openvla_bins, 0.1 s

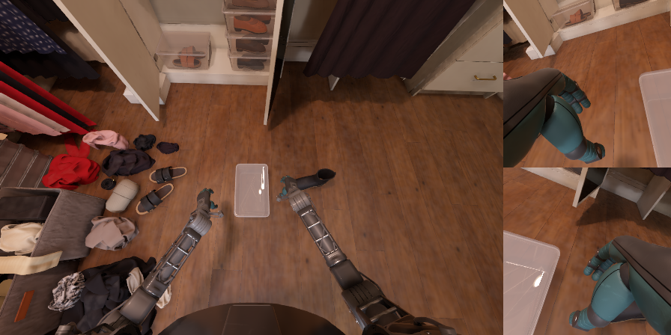R 165 110 910, -21 33 92, 20 -91 37, 59, tips 15 10 125, 21 85 126, 4 84 125, -12 84 122. L -197 165 867, 18 22 96, 41 87 -28, 58, tips 15 -11 125, 21 -85 126, 4 -84 125, -12 -83 122. Base. Head 0 69. Camera 1169, 0 -36 -93

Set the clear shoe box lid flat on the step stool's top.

126 141 132 129 132 122 128 128 136 127 128 125 127 128 128 128 128 128 128 139 135 138 124 127 140 123 128 117 127 128 133 128 128 131 128 128 128 128 128 128 128 128 128
